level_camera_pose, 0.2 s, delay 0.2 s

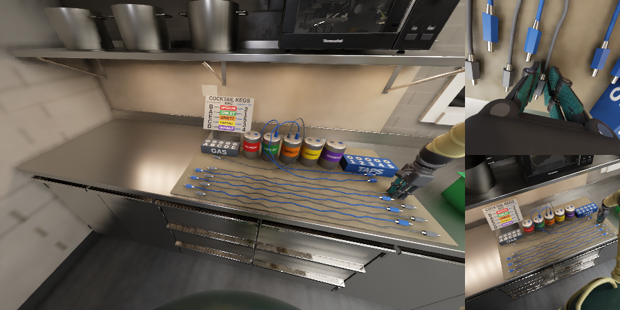R 758 568 469, -2 100 1, 24 0 97, 18. Base. Camera 604, 0 60 80, 100 0 0
R689642367498600501524500597018 B500500500

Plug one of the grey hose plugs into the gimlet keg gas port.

R680626370497598519539484591000
